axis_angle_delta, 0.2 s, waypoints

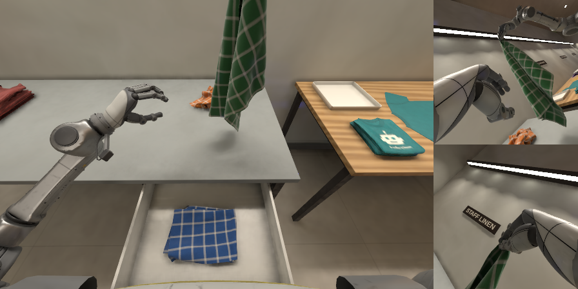R 642 -65 1454, 65 48 -58, 46 35 81, 0, tips 17 45 135, 25 56 135, 6 54 136, -11 51 131. L 555 176 1061, 58 -68 -46, -30 35 -89, 40, tips 14 -23 134, 25 -79 136, 6 -79 135, -11 -79 131. Base. Head 0 49. Camera 133 1 1364, 66 0 -75, 0 -100 0

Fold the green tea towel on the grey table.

right position: 0.0 0.0 0.0; thumb: 0.2 1.9 -0.7; index: -0.2 -0.9 -0.4; middle: 0.0 -0.7 -0.3; ring: 0.0 0.0 0.0
left thumb: 0.0 0.0 0.0; middle: 0.0 0.0 0.0; ring: 0.0 0.1 0.0
base: 0.0 0.0 0.0
head: 0.1 0.0
